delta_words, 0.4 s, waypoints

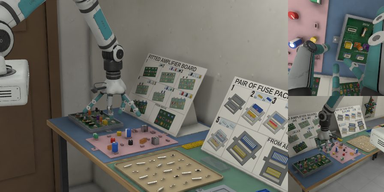R -121 579 1804, 0 100 0, 20 0 98, 46, tips 0 -37 147, 113 -37 129, 17 23 147, -16 23 147, -112 -37 129. Base. Camera 650, 0 27 96, 100 0 0

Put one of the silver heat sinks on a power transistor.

R right 26 down 1 near 7 cw 12 close 12t500509499i497501502m496496499r503496499l503501503 B500500500
